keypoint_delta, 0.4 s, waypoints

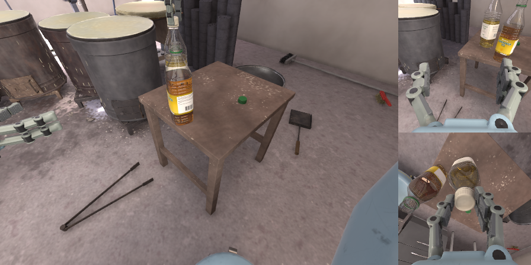R -83 143 636, -1 100 -1, 11 1 99, 35. L -373 255 316, 38 14 92, 92 0 -38, 104. Camera 440, 0 71 70, 100 0 0

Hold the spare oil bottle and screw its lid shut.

R570511532501500537502499466 L500499500500501499500501499
